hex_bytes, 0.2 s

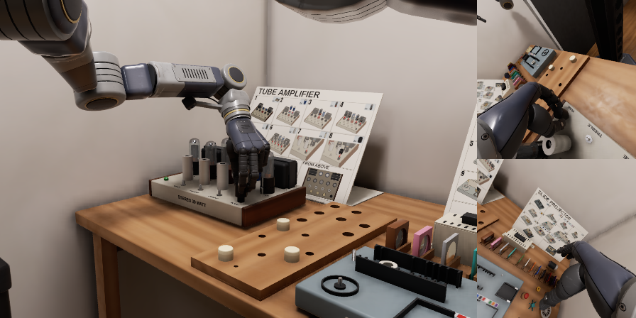R 402 11 485, 0 100 0, 69 0 73, 96, tips 15 -12 123, 21 106 124, 4 106 125, -13 107 122, -28 104 102. L 7 256 907, -1 100 0, -41 0 91, 21, tips 15 -27 124, 24 -63 126, 7 -63 126, -10 -43 56, -22 -42 51. Base. Camera 342, 0 22 98, 100 0 0

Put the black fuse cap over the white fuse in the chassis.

8058007FF80080080000080080080080080080080080080080080080080080080080580E8027F27E5323B7D7FC82B80180A7DE8038017D3803800800800800800800800800800
